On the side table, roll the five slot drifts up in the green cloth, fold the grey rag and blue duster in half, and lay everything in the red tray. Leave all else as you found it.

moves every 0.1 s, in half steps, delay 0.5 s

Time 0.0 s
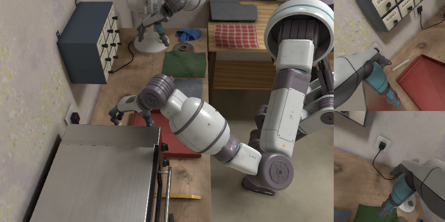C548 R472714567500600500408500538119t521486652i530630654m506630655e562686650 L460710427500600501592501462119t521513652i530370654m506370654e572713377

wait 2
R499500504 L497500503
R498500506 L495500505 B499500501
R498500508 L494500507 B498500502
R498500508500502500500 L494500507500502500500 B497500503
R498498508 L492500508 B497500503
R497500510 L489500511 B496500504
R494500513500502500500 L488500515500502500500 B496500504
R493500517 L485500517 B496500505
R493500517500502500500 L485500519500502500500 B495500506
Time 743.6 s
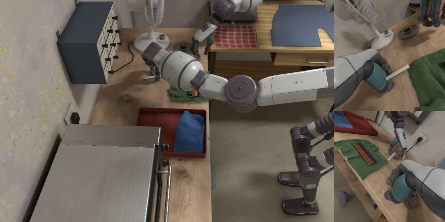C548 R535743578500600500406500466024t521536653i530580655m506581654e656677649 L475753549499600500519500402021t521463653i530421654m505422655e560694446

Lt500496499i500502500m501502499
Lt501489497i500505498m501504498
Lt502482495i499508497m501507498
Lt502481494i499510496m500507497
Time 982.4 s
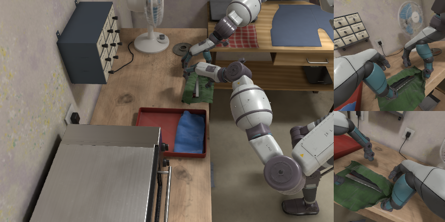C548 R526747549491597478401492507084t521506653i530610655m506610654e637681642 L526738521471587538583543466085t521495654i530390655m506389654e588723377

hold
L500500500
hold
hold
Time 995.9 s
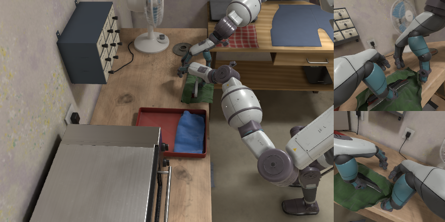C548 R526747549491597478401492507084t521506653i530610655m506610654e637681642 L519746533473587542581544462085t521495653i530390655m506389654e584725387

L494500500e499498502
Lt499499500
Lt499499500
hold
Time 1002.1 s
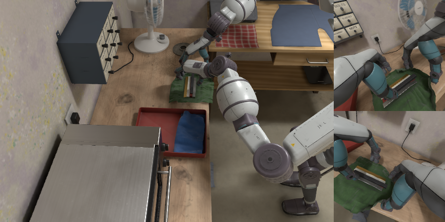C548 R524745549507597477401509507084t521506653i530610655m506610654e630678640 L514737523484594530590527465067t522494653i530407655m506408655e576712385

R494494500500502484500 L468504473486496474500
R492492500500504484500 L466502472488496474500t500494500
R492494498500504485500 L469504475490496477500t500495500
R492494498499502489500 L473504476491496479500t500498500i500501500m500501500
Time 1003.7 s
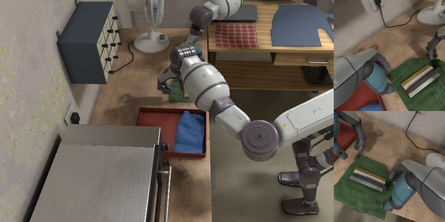C548 R521741548534591475408538512084t521506653i530610655m506610654e617676633 L499738506530595507592473471047t522475653i530409654m506409654e565696394

R484504498501506504500t500510500i500489500m500489500
R484504498t500509500i500489500m500489500
R484506498499504502500t500508500i500489500m500489500
R484506498499506504500t500507500i500495500m500495500
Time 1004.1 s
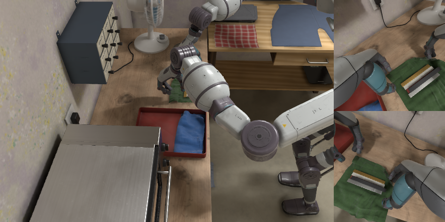C548 R518742548531591474408535515065t521516653i530602655m506602654e616676632 L499738506530595507592473472047t522475653i530409654m506409654e565696394

R484504498501506504500t500501500i500495500m500495500
R486504496501506504500t500502500
R489504495501506504500t499500500m500499500
R489506495501506504500t500508499i500494499m500497499
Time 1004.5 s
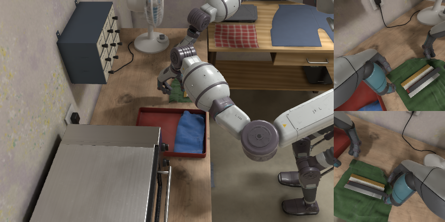C548 R514743547528592473407533518039t522528653i530588655m506588655e614677631 L499738506530595507592473472047t522475653i530409654m506409654e565696394

R487504494t500501500i501500500m500499500
R486504496499504502500t501503500i500497500m500498500
R486504496499506504500t500498501i500503501m500501501
R488506497501506504500i500502500m500501500
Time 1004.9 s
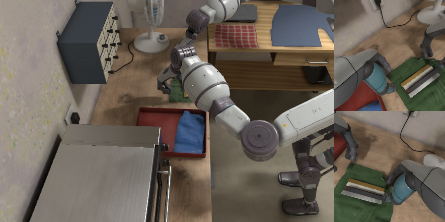C548 R511744547524593472407531522032t521531653i530583655m506584654e613678630 L499738506530595507592473472047t522475653i530409654m506409654e565696394

R488504497501506504500
R490502499
hold
R498500499
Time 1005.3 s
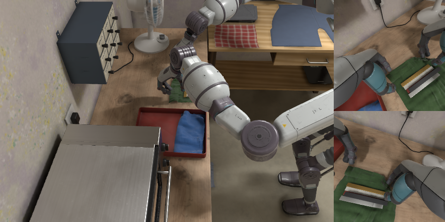C548 R508745546521593471408529525027t522534653i530581655m506582654e612679629 L499738506530595507592473472047t522475653i530409654m506409654e565696394

hold
hold
hold
hold
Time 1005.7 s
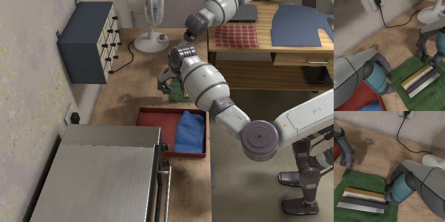C548 R506746546519594471408527528030t521533653i530583655m506583654e611680628 L499738506530595507592473472047t522475653i530409654m506409654e565696394

R499502502501498502500t500505500i500497500m500497500
R499504504505498505500t500506500i500495500m500495500
R499504504504498507500t500506500
R499504504504496509500t500505500i500495500m500495500e507494506
R501504504504496509500t500505500i500495500m500495500
R501504504504498507500t500505500i500495500m500495500
R499504502503498505500t500505500i500495500m500495500
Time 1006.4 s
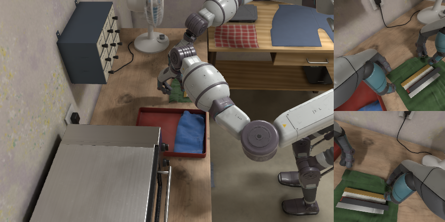C548 R506746546517595472407525528024t521536654i530581655m506581654e611680628 L499738506530595507592473472047t522475653i530409654m506409654e565696394

Rt500505500i500495500m500495500
Rt500505500i500495500m500495500
Rt500505500i500494500m500495500
Rt500505500i500494500m500495500
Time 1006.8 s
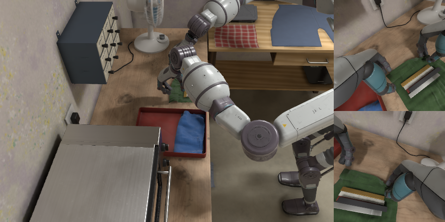C548 R506747547512596475405518526011t522542654i530575655m506574654e613680629 L499738506530595507592473472047t522475653i530409654m506409654e565696394

Rt500505500i500494500m500495500
Rt500507499i500493499m500495500
Rt500505499i500495499m500499500
Rt501512496i499490496m500497498
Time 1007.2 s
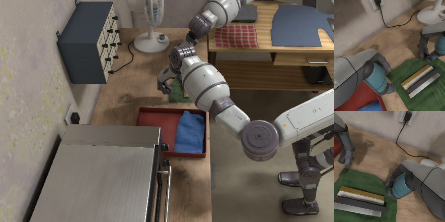C548 R505747547511596476405517526000t522548654i530569655m506568655e613680629 L499738506530595507592473472047t522475653i530409654m506409654e565696394

Rt502521493i498485494m500495497
Rt502526490i498481492m500493496
hold
hold
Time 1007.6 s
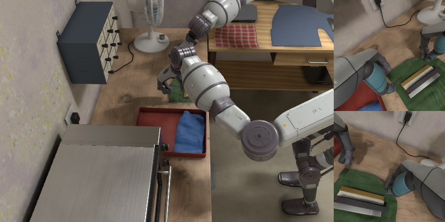C548 R506747547511596476405517526000t521549655i531566656m506563655e613680629 L499738506530595507592473472047t522475653i530409654m506409654e565696394

Rm501494497 L498502499
R499498504500494500500 L491506504497498495500
R498494508502488501500 L484510506497498489500
R497492510502484501500 L481510509497500487500
R499494510502484501500 L481512509497500487500
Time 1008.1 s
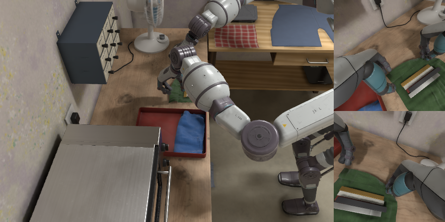C548 R505747547511596476405517526000t520551654i528566656m505562654e613680629 L499738506530595507592473472047t522475653i530409654m506409654e565696394

R500494508501484502500 L481510509497500487500
R498494508499484502500 L481510507499500489500
R498494508500484500500 L488512507498500491500
R500492508502484501500 L493516504498500493500
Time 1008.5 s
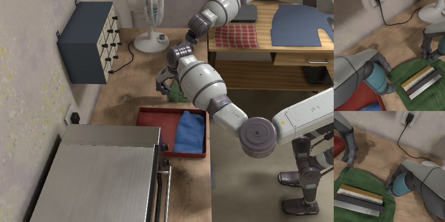C548 R505746548512597478403517519000t520551654i528566656m505562654e613679630 L496740507536593506590467473047t522475653i530409654m506409654e563695398

R500492508501484502500 L497516503497500495500
R500492508501484502500 L497516503497500495500
R500494508502484501500 L497516503500500494500
R500494506500486500500 L497516503500498494500
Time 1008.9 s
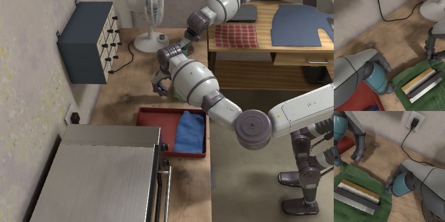C548 R505745550514597480402516507000t520551654i528566656m505563654e614678631 L493742509544590504587458473047t522475653i530409654m506409654e561695406

R501496504500492500500
L499504502
Le497492497
hold
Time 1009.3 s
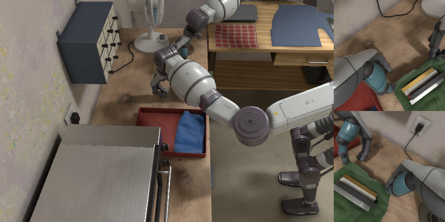C548 R505743552515597483401514496000t520551654i528566656m505563654e615677632 L493746509548587503585454474047t522475653i530409654m506409654e560695409

hold
hold
Lt500499500
L502500501501502502500t500496500i500504500m500503500
